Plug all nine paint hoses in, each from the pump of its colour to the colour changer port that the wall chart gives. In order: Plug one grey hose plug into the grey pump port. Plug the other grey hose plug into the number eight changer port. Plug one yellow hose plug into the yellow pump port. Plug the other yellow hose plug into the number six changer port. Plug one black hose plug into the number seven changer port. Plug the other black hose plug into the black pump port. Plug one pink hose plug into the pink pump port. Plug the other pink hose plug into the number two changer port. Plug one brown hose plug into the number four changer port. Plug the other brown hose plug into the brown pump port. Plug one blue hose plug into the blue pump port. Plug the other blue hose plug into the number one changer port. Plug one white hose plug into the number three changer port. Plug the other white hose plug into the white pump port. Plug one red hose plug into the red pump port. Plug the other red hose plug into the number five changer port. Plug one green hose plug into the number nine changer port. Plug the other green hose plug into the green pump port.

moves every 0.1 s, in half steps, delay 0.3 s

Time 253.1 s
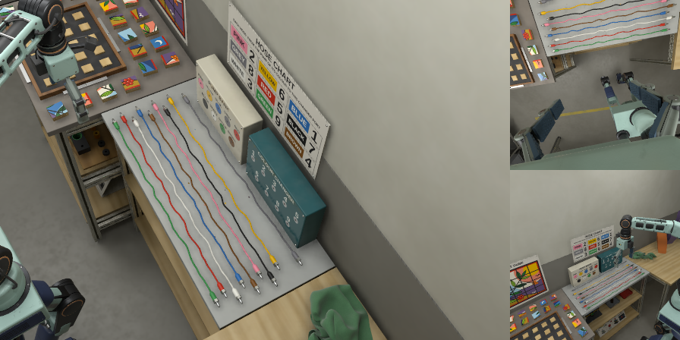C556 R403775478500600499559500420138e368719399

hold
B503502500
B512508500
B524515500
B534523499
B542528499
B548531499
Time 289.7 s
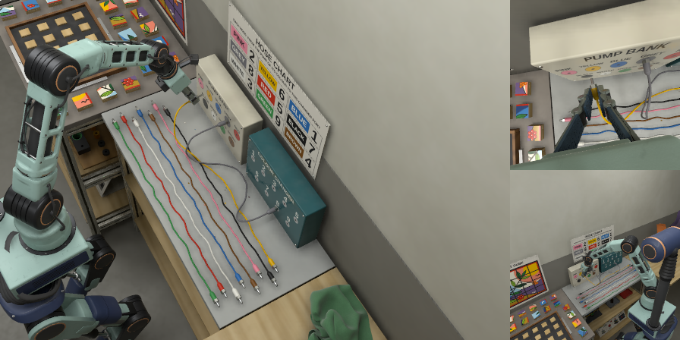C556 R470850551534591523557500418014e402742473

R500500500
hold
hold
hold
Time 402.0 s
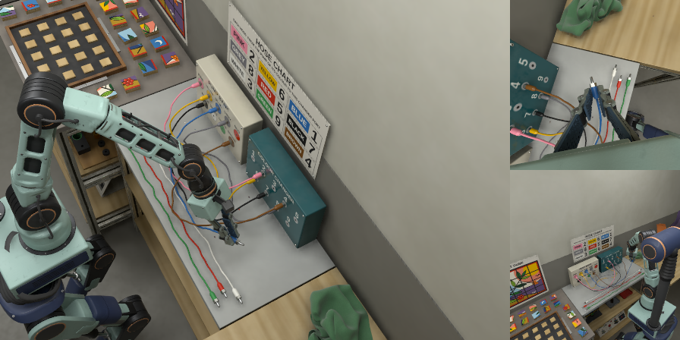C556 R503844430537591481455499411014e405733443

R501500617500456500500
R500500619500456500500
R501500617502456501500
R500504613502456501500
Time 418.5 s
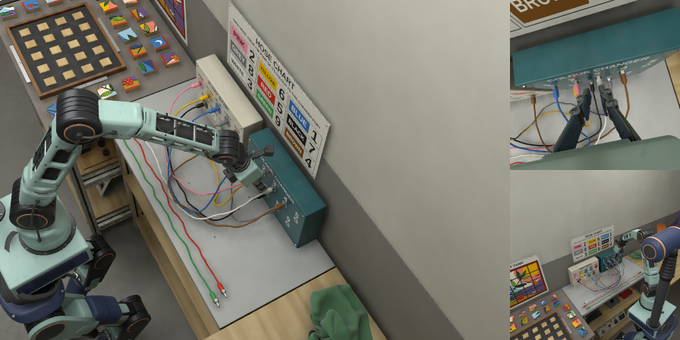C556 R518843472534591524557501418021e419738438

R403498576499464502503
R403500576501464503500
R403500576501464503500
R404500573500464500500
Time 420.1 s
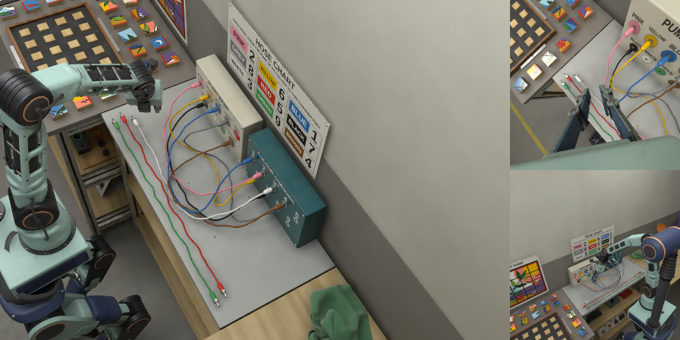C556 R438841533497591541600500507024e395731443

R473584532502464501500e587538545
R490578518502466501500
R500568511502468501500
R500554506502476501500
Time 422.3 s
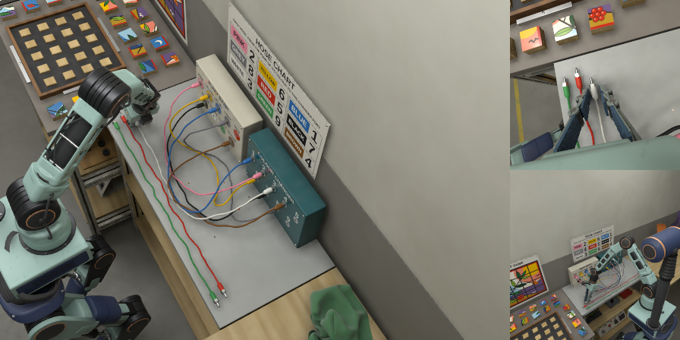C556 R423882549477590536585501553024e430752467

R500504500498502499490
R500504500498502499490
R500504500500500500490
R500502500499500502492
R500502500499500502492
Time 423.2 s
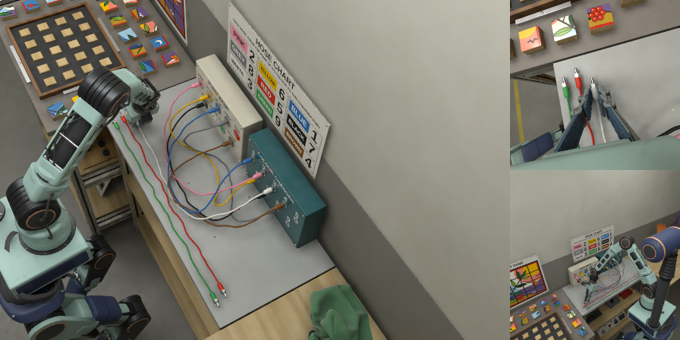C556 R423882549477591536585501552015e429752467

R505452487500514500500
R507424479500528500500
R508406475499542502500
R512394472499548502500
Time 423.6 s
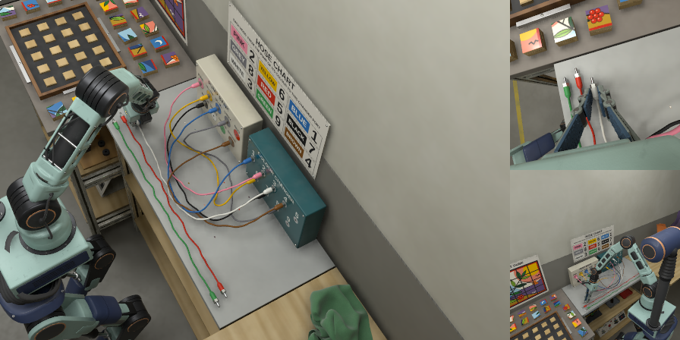C556 R424879549479591536587501549014e428751466

R521388472498550499500
R541396476498550499500
R564410481499550502500
R594442494499550502500
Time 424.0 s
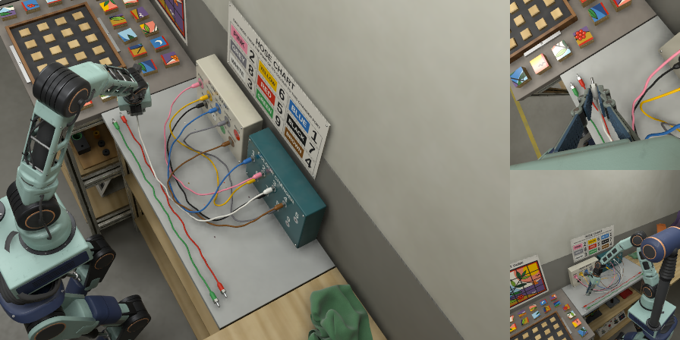C556 R426858543491591541598501520014e411738455

R613472504500550500500
R622494510498552499500
R620508509498552499500
R608534511501552498500
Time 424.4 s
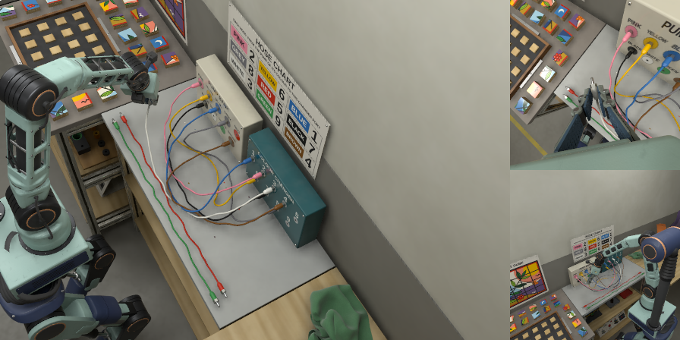C556 R442842540506591541598501483014e397732447

R595560512502552496500
R564580512500552496500
R535588510499550497500
R518582510501548498500
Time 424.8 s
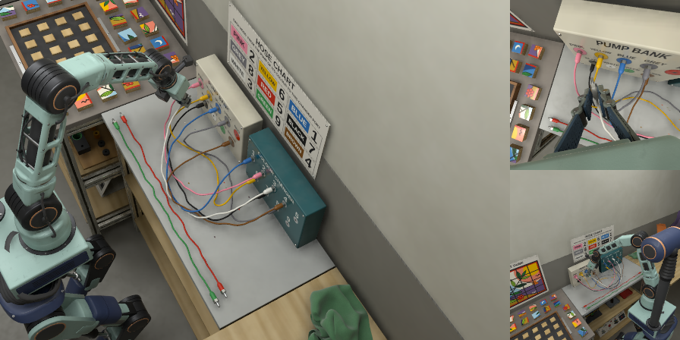C556 R466846542520591535585502447014e406736455

R514570508501542498500
R514552508499528497500
R516536509498514499500
R510518506
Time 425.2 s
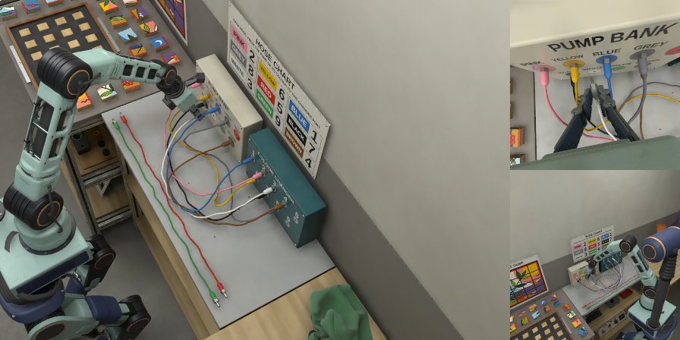C556 R475865544533591524557501418014e408745476

hold
hold
hold
R500502500
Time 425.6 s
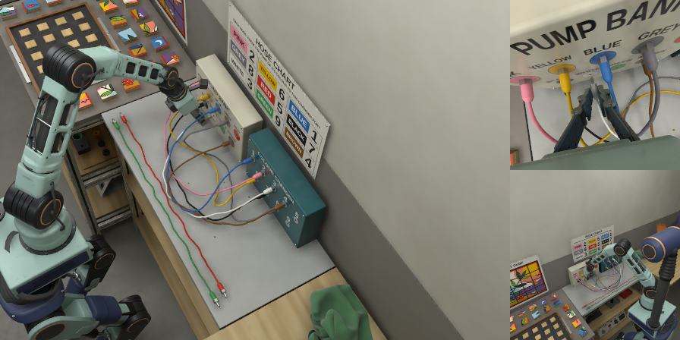C556 R477870546535591521551500414014e408749481

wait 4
R503500503503500499500
R505500504
R507500505
R508498506
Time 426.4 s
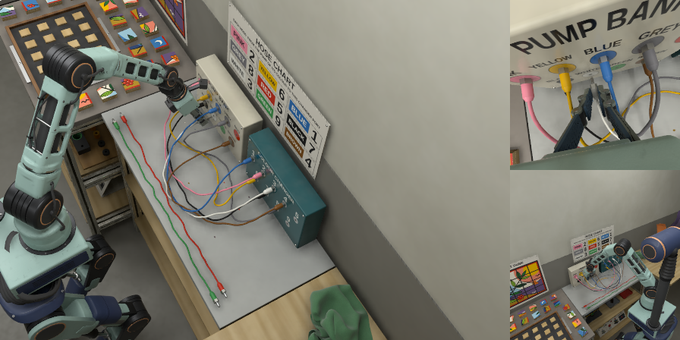C556 R477870546535591521552500414014e408749481

R510500506
R510500506
R510500506
R510500506
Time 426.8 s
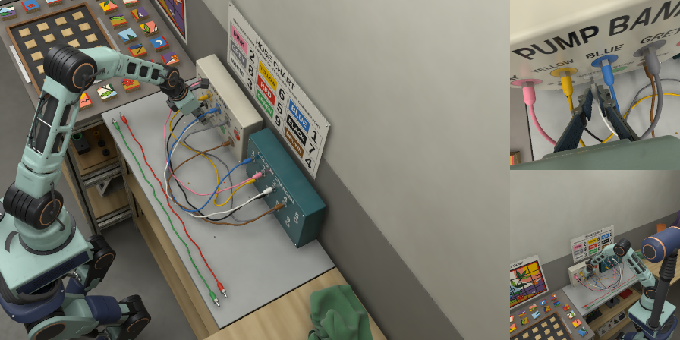C556 R478870547536591522552500414014e409749481

R510500506
hold
hold
hold
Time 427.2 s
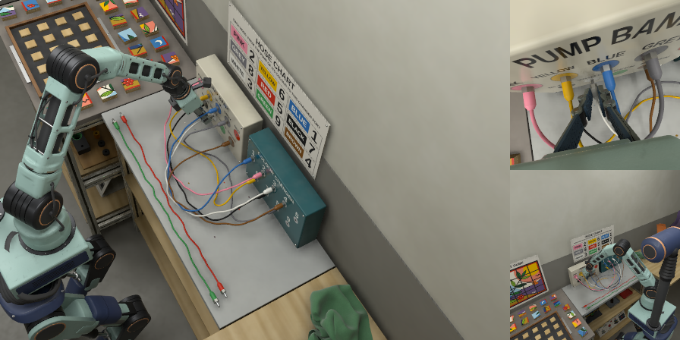C556 R479870547535591521552500414014e410750482

R508498506502500496500
R516496509502500494500
R521496511
R526496515504500495500
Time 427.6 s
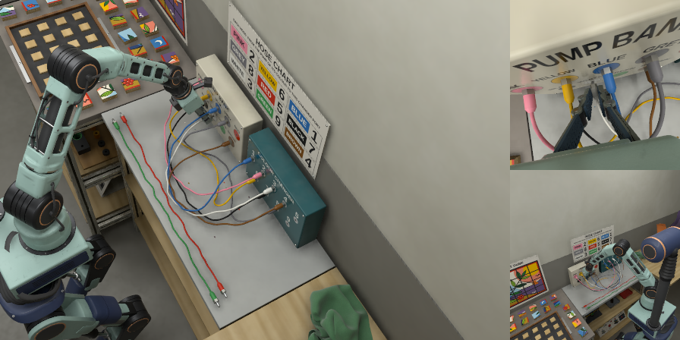C556 R480870548535591522552500414014e410750482

hold
hold
R518496510
hold
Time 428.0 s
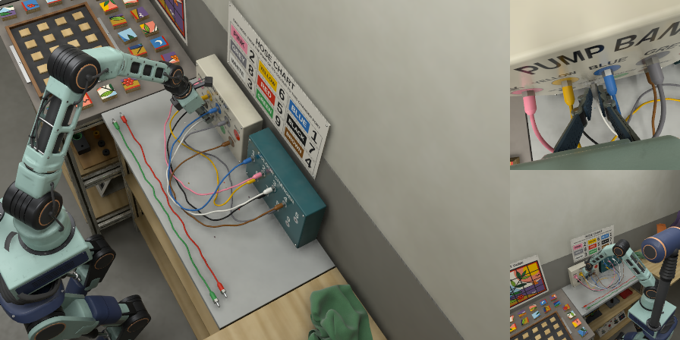C556 R481870549536591521551500414014e411751483

hold
R507498503503500499500
R498498499501500503500
R496500498
R496500498
hold
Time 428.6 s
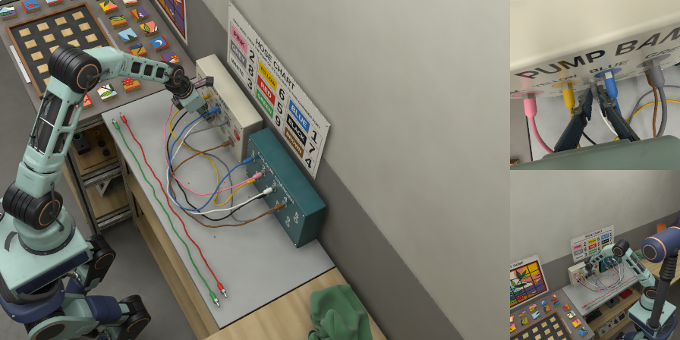C556 R482870549536591522551500414014e411751483

hold
R496500498500498500510
R496500498500498500506
hold
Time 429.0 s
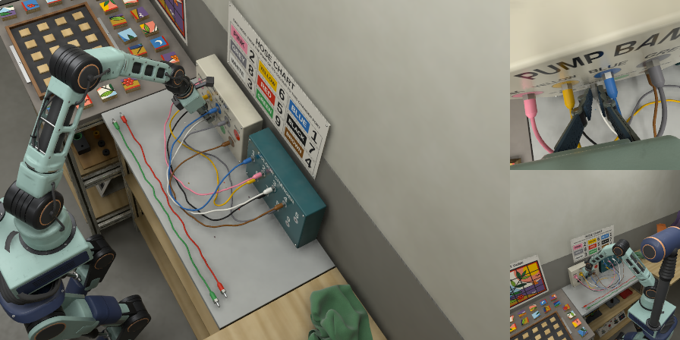C556 R482870549536591522551501414014e411751482

hold
hold
hold
R490478494
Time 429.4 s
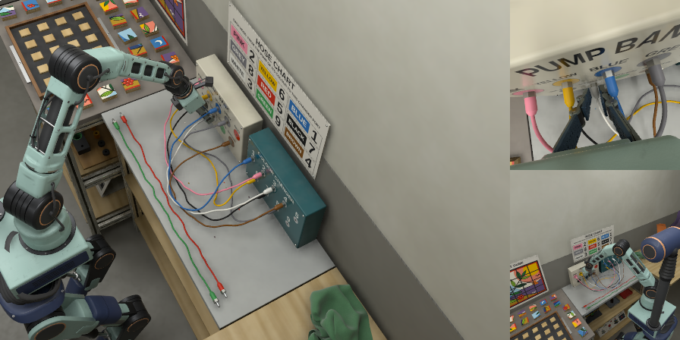C556 R481870549536591522552500415020e411751482

R479452487500498500500
R471424481500488500500
R461412479500476500500
R444408479500464500500
R425416483500452500500
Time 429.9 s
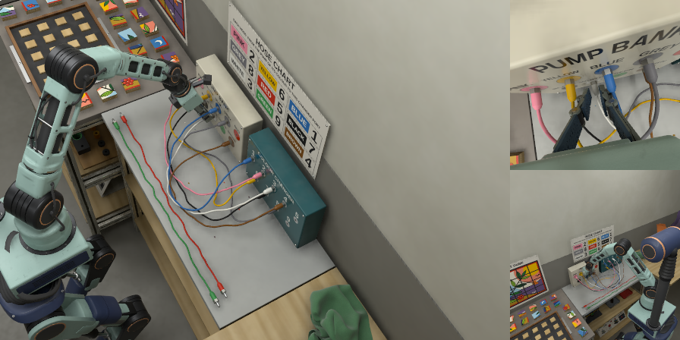C556 R479865547536591522552500415021e409748479

R404436492497446501500
R390460499497446501503
R380484506499446502500
R377496509499446502500
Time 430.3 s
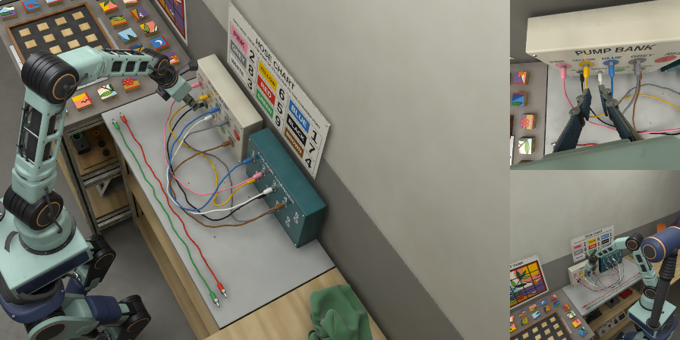C556 R467846543529590531572500431021e402737461

R376502511499446502500
R377510514499446502500
R387530516499446502500
R402554517499446502500
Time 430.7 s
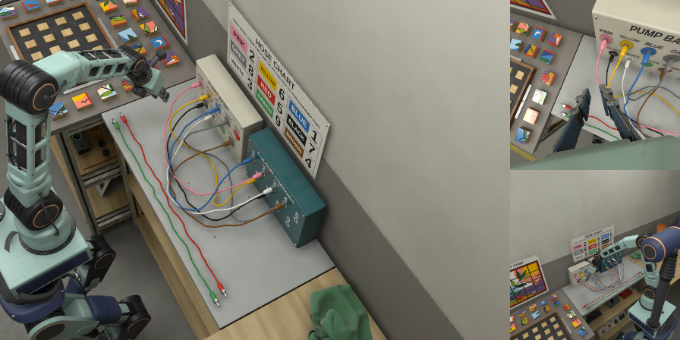C556 R443841544515591539593500464024e395732450

R434578518501446503500
R464588518501446503500
R488580514502448501500
R495568511502450501500
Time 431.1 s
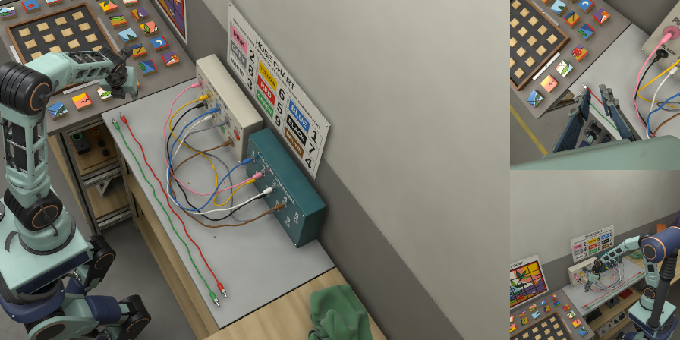C556 R419847546499591542600499503024e394732450

R499552508500462500500
R500540504500478500500e536526528
R497520503500490500500
hold
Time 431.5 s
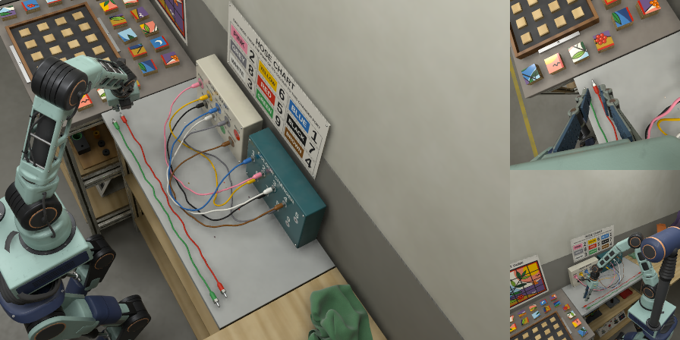C556 R414865550481591538589500545024e414741462

hold
hold
hold
hold
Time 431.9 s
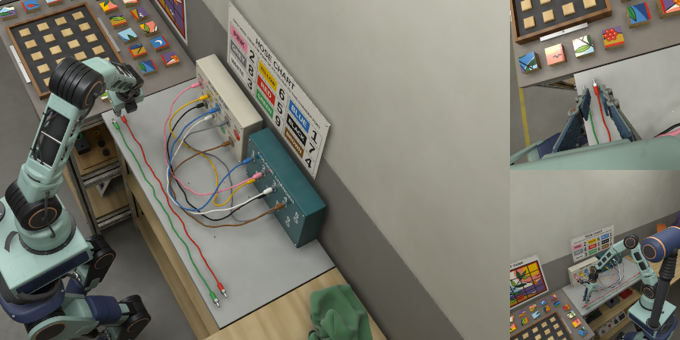C556 R413869550478591536586500551024e416743464

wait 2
R498522504
R496542509
R498550510
R497544507
R498536504
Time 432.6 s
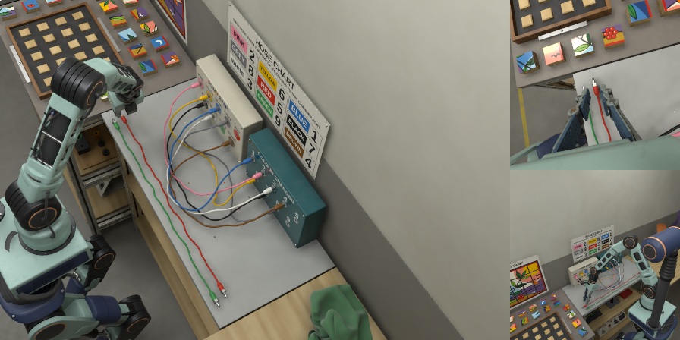C556 R413872551478591536586500551024e417744465

R499526502500498500500
R500514500
hold
hold
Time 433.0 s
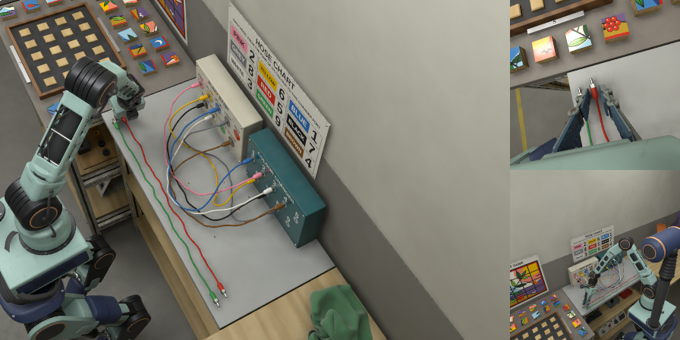C556 R413881552478591536586501551024e422749471

R500504500500500500490
R500504500500500500490
R500504500500500500490
R500504500500500500492
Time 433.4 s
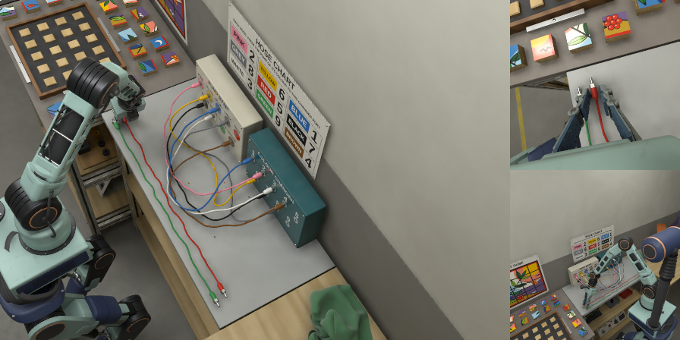C556 R413882552478591536586500552024e423750472

R500504500500500500492
R500504500500500500492
hold
hold
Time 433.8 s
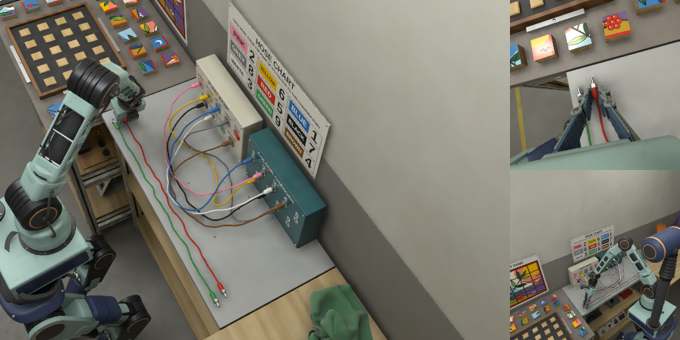C556 R413882552478590536586500552015e423750472

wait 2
R502480494500506500500
R505454487500512500500
R506426481500522500500
R508408475498532499500
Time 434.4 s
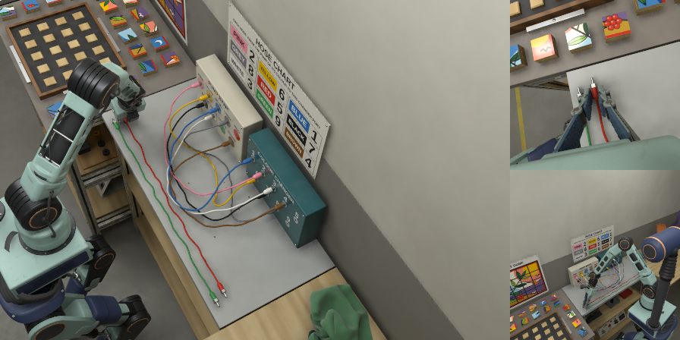C556 R413882552478590536586500552015e423750471

R510396472498538499500
R515392469499540502500
R533400464499540502500
R553410457499540502500
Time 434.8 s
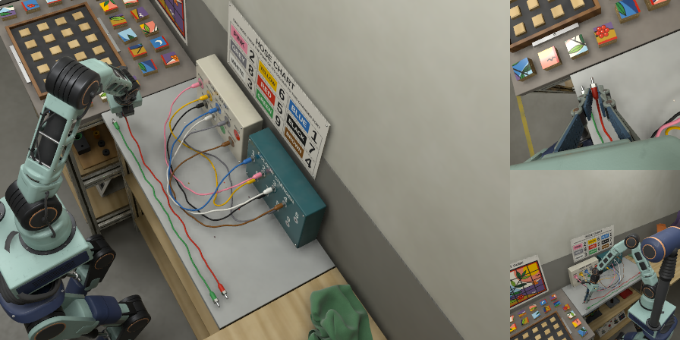C556 R414867548484591539593500537015e412740462

R576438454499540502500
R597464450498540499500
R608486450498540499500
R610496451498542499500
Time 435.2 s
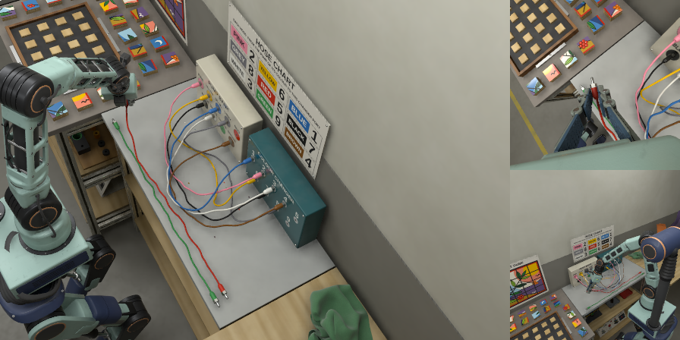C556 R423844539498590543600501504015e391731444

R611500453498542499500
R611500453500540500500
R609502452501540498500
R609502452499540497500
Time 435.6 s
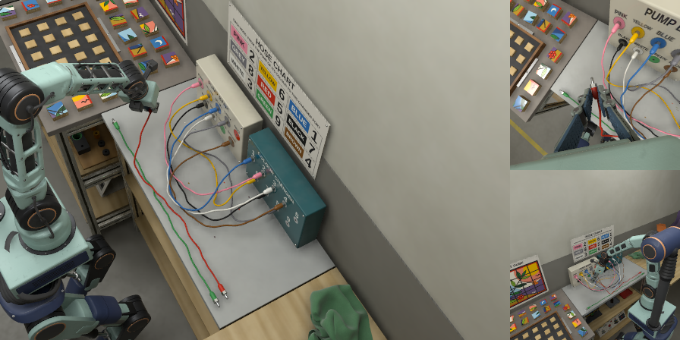C556 R443841530509591541597501477015e391730443

R609502452498540499500
R608504454500542500500
R597510460501540498500
R583520472499540497500
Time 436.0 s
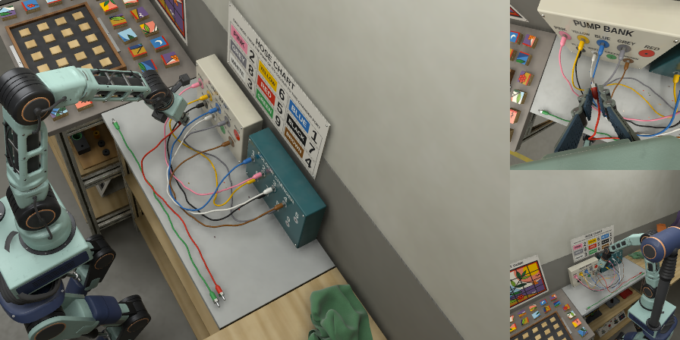C556 R466841520520591537586501450014e397731444

R562534491499538497500
R541546506499534497500
R525542513501522498500
R518530514500510500500
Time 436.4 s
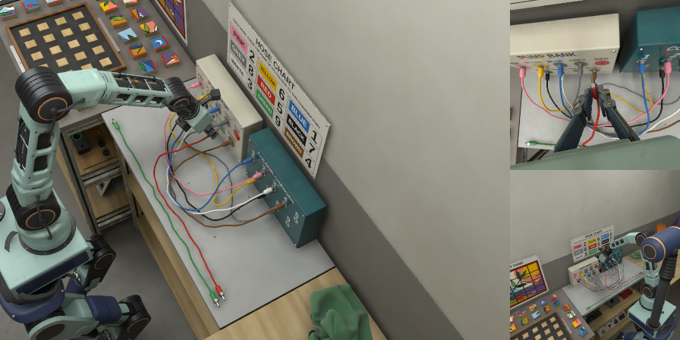C556 R488843511530591529567501426014e405734448

R510514508500504500500
hold
R498500499
hold
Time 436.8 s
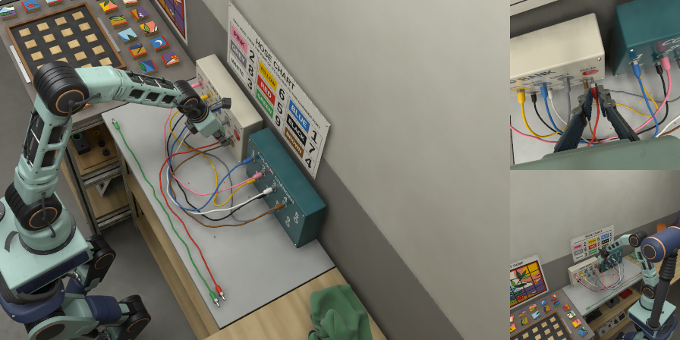C556 R495852513535591522553500415014e411738456

hold
hold
hold
hold
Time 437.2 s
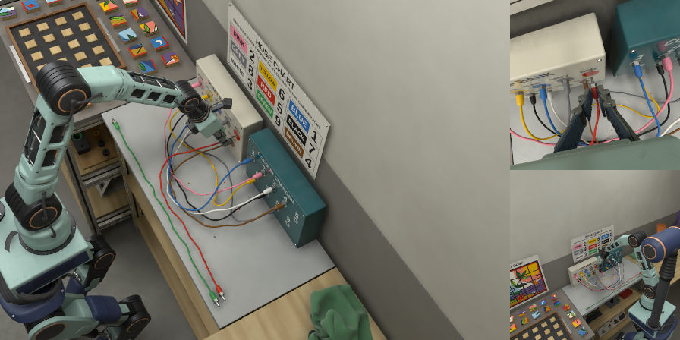C556 R495852513535591522553500415014e412738456

R501500503
R505500504
R507500505498502499500
R508500506
R508498508
R508498506
R511500505
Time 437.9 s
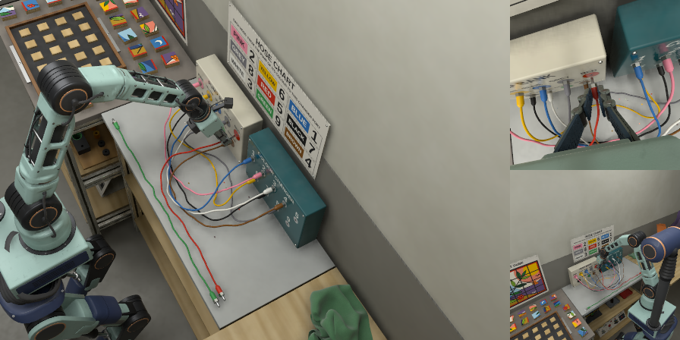C556 R496852514535591521552500415014e412739458

R510500506
R512500507
R510500506
hold
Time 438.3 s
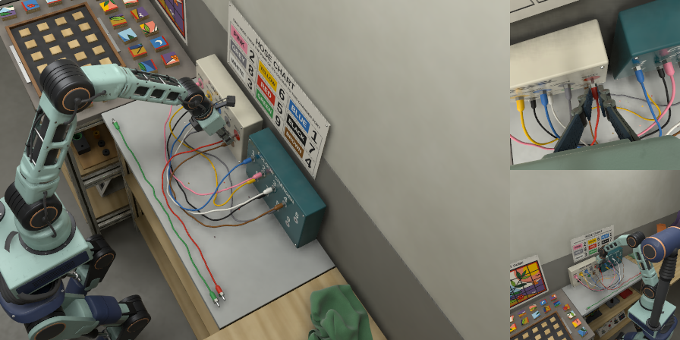C556 R498852515535591521552500415014e414740459

hold
R508498506503500499500
R516498509503500497500
R521496513502500494500
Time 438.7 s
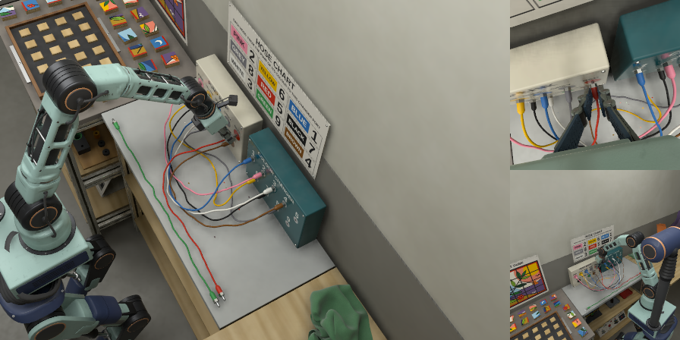C556 R499852516535591521552500415014e414740459

R526496515503500493500
hold
hold
R517496511
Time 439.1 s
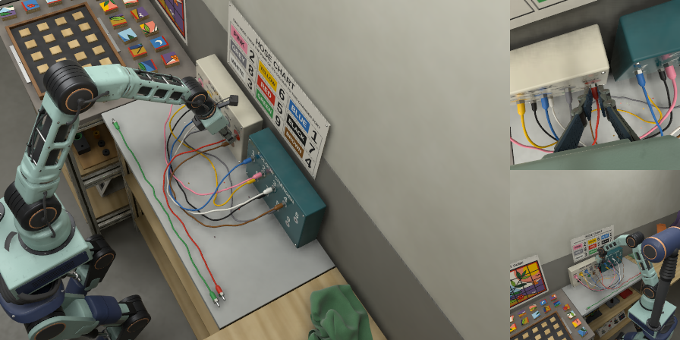C556 R500852516535591521552500414014e415741460

hold
hold
R507498505501500498500
R498498499500498500500
R496500498
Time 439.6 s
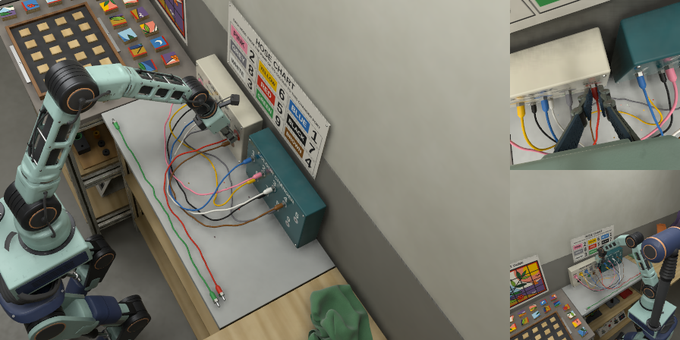C556 R501852517536591521552500414014e415741460

hold
R496500498499500502500
hold
hold
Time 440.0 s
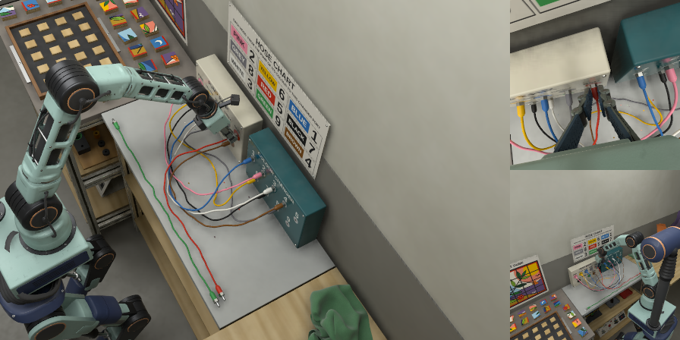C556 R501852517536591522552500415014e415741460

R496500498500500500510
R496500498500500500506
hold
hold
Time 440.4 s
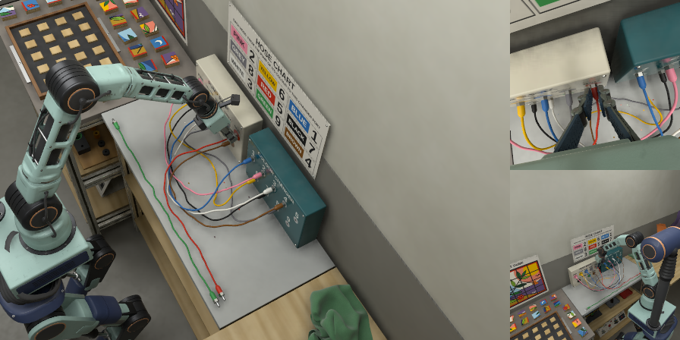C556 R501852517535591521552500415014e415741460

hold
hold
R492480492
R484460482
R479450457500508500500
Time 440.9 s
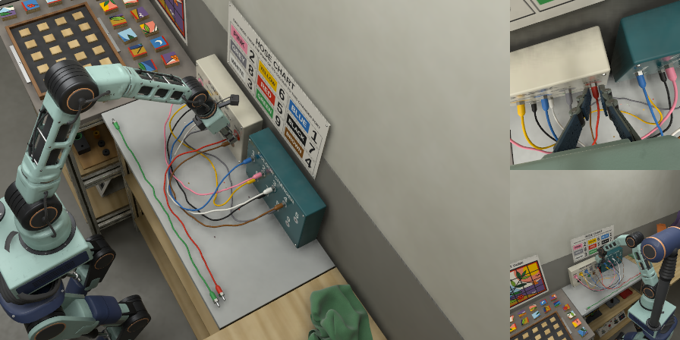C556 R500852516535591521552500415021e415740459

R481456431499518502500
R486470410500528500500
R490484394500536500500
R494494389499540502500
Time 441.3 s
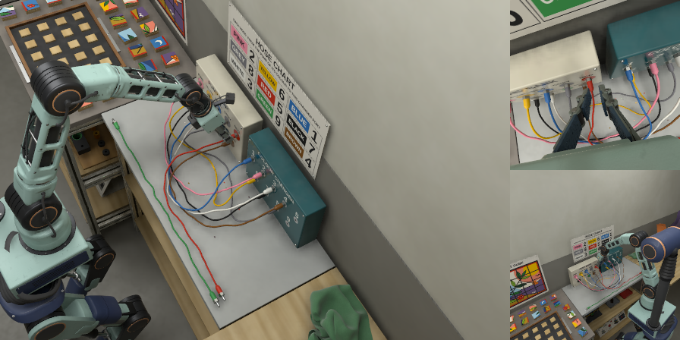C556 R497844510536591520548500412021e409737455

R499498384499540502503
R497500384498540499500
R497500384498540499500
R496500386497540501500
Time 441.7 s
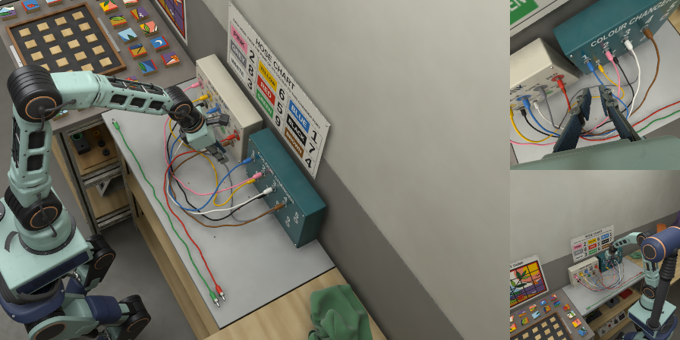C556 R495841487540591510524500403021e400732447

R497500384497540501500
R498500386498540499500
R496500386500540500500
R497500384499540502500
